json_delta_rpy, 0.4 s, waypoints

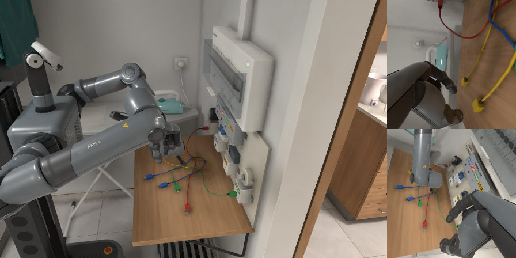R 456 -301 334, 4 -7 -100, 58 81 -4, 18, tips 17 22 123, 26 70 125, 6 44 75, -13 40 67. L 463 123 65, -57 45 -69, -46 -87 -18, 17, tips 17 -23 124, 26 -70 125, 6 -43 75, -13 -40 67. Base. Camera 420 -981 815, 15 85 -50, 99 -16 3

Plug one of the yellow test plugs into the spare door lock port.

{"right": {"position": {"x": -0.5, "y": 0.4, "z": 0.4}, "thumb": {"thumb_x": -0.7, "thumb_y": 0.3, "thumb_z": 0.0}, "index": {"index_x": -0.3, "index_y": 0.3, "index_z": 0.0}, "middle": {"middle_x": 0.0, "middle_y": 0.1, "middle_z": -0.6}, "ring": {"ring_x": -0.2, "ring_y": 0.0, "ring_z": 0.1}}, "left": {"position": {"x": -9.4, "y": 3.9, "z": -48.7}, "rotation": {"roll": 0.1, "pitch": 0.1, "yaw": 0.3}, "thumb": {"thumb_x": -0.7, "thumb_y": 0.1, "thumb_z": 0.1}, "index": {"index_x": -0.2, "index_y": -0.2, "index_z": 0.0}, "middle": {"middle_x": 0.0, "middle_y": 0.1, "middle_z": -0.4}, "ring": {"ring_x": 0.1, "ring_y": -0.2, "ring_z": -0.3}}}
